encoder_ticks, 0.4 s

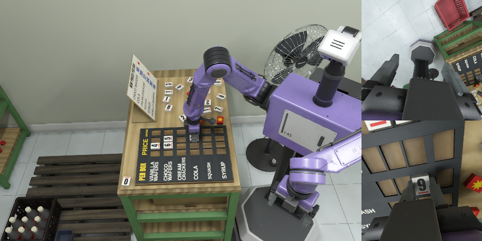R joints 146 14 -48 138 67 -21 -53, 231 -462 46, 0 -1 -100, -76 -64 0, 33. L joints 159 3 28 78 20 -102 58, 500 100 403, 0 0 -100, 0 -100 0, 94. Torso joints 787. Base. Camera 984 149 1262, -49 -45 -75, -64 77 -5
3708,2213,1507,3613,2812,1814,1447,33,3860,2078,2365,2935,2276,886,2712,94,787,0,0,2048

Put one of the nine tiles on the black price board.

3706,2218,1509,3610,2813,1817,1444,0,3860,2077,2365,2934,2276,885,2713,94,786,0,0,2048
